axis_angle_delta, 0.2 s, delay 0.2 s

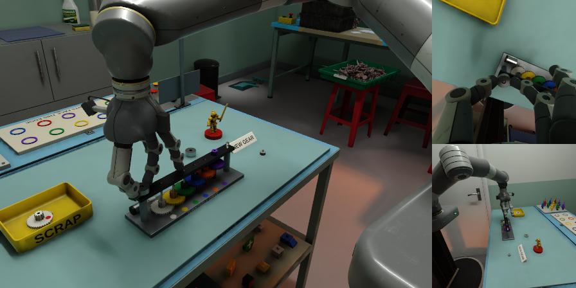R 530 248 114, 0 0 -100, 49 -87 0, 22, tips 0 -24 176, 30 95 176, 0 21 178, -30 95 177. Base. Camera 33 471 493, 68 -55 -49, -62 -79 3

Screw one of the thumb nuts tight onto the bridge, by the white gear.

position: -0.1 -0.1 0.1; rotation: 0.00 0.00 -1.00 43.5; gripper: 0.9; thumb: 0.0 -0.1 0.0; index: 0.0 0.0 0.0; middle: 0.0 0.1 0.0; ring: 0.0 0.0 0.0
base: 0.0 0.0 0.0
